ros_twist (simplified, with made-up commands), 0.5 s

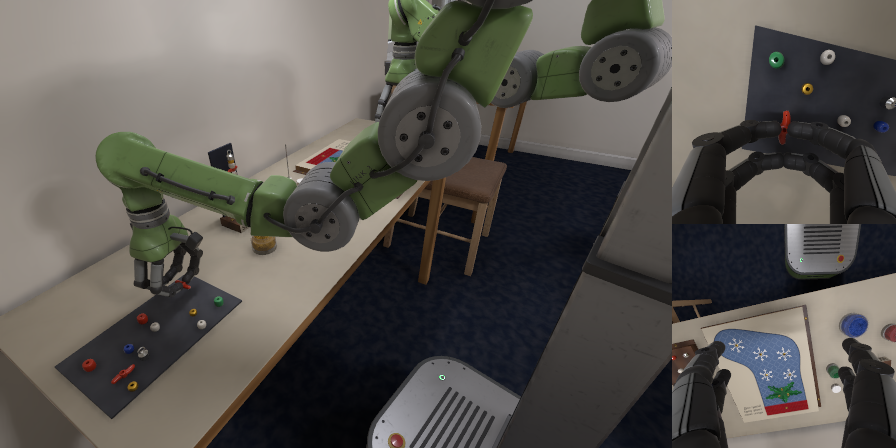R 451 -246 206, 0 0 -100, 0 100 0, 126, tips 18 -74 147, 18 74 147, -18 74 147, -18 -74 147. L 499 415 37, 1 0 -100, -37 93 -1, 5, tips 18 10 130, 18 -11 130, -18 -6 129, -18 6 129. Base. Camera -62 567 495, 57 -61 -55, -74 -67 -2

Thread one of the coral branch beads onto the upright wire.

right_twist: {linear: {x: 0.000, y: -0.001, z: 0.000}, angular: {x: 0.00, y: 0.00, z: 0.00}}
right_gripper: {position: 0.126}
right_thumb: {thumb_x: 0.000, thumb_y: 0.000, thumb_z: 0.000}
right_index: {index_x: 0.000, index_y: 0.000, index_z: 0.000}
right_middle: {middle_x: 0.000, middle_y: 0.000, middle_z: 0.000}
right_ring: {ring_x: 0.000, ring_y: 0.000, ring_z: 0.000}
left_twist: {linear: {x: 0.020, y: -0.196, z: 0.087}, angular: {x: 0.01, y: 0.00, z: -0.64}}
left_gripper: {position: 0.000}
left_thumb: {thumb_x: 0.000, thumb_y: 0.000, thumb_z: 0.000}
left_index: {index_x: 0.000, index_y: 0.000, index_z: 0.000}
left_middle: {middle_x: 0.000, middle_y: 0.000, middle_z: 0.000}
left_ring: {ring_x: 0.000, ring_y: 0.000, ring_z: 0.000}
cmd_vel: {linear: {x: 0.000, y: 0.000}, angular: {z: 0.000}}
